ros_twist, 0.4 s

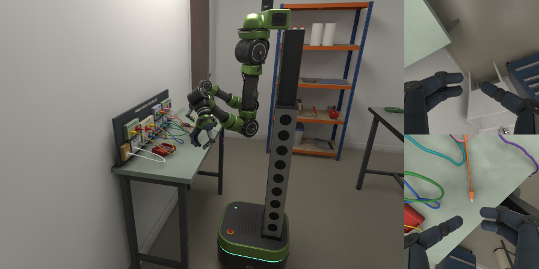R 420 7 989, -6 7 -100, -74 -67 0, 26, tips 0 -22 129, 12 21 130, -12 21 131. L 253 520 1051, 10 28 -96, -85 52 7, 26, tips 0 22 129, 12 -21 131, -12 -21 130. Base. Camera -27 1545 1544, 24 -90 -37, -97 -26 0

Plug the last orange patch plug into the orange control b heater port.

right_twist: {linear: {x: 0.003, y: 0.012, z: -0.173}, angular: {x: 0.02, y: 0.02, z: -0.02}}
right_gripper: {position: 0.026}
right_thumb: {thumb_x: 0.000, thumb_y: 0.000, thumb_z: 0.000}
right_index: {index_x: 0.000, index_y: 0.000, index_z: 0.000}
right_middle: {middle_x: 0.000, middle_y: 0.000, middle_z: 0.000}
left_twist: {linear: {x: -0.001, y: -0.002, z: 0.001}, angular: {x: 0.00, y: 0.00, z: 0.00}}
left_gripper: {position: 0.026}
left_thumb: {thumb_x: 0.000, thumb_y: 0.000, thumb_z: 0.000}
left_index: {index_x: 0.000, index_y: 0.000, index_z: 0.000}
left_middle: {middle_x: 0.000, middle_y: 0.000, middle_z: 0.000}
cmd_vel: {linear: {x: 0.000, y: 0.000}, angular: {z: 0.000}}
